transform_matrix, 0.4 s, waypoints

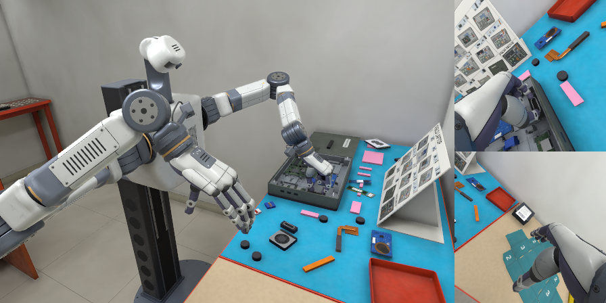R 460 -340 304, 0 0 -100, 99 17 0, 96, tips 15 -12 123, 21 106 124, 4 106 125, -13 107 122, -28 104 102. L 534 213 58, -1 -1 -100, -100 3 1, 13, tips 15 -27 124, 16 -66 125, 7 -43 70, -10 -40 63, -21 -39 57. Base. Camera 701 -709 628, -46 79 -41, 87 48 -5
right matrix: -0.170 0.985 -0.002 0.460 0.985 0.170 0.000 -0.340 0.001 -0.002 -1.000 0.304; gripper: 0.096; thumb: 0.015 -0.012 0.123; index: 0.021 0.106 0.124; middle: 0.004 0.106 0.125; ring: -0.013 0.107 0.122; little: -0.028 0.104 0.102
left matrix: -0.026 -1.000 -0.006 0.534 -1.000 0.026 -0.008 0.213 0.008 0.006 -1.000 0.058; gripper: 0.013; thumb: 0.015 -0.027 0.124; index: 0.016 -0.066 0.125; middle: 0.007 -0.043 0.070; ring: -0.010 -0.040 0.063; little: -0.021 -0.039 0.057
base: 0.000 0.000 0.000

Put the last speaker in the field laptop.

right matrix: -0.170 0.985 -0.002 0.460 0.985 0.170 0.000 -0.340 0.000 -0.002 -1.000 0.304
left matrix: -0.107 -0.994 -0.006 0.521 -0.994 0.108 -0.004 0.163 0.005 0.005 -1.000 0.095; gripper: 0.028; thumb: 0.015 -0.018 0.124; index: 0.015 -0.076 0.126; middle: 0.007 -0.043 0.075; ring: -0.010 -0.040 0.066; little: -0.021 -0.039 0.059
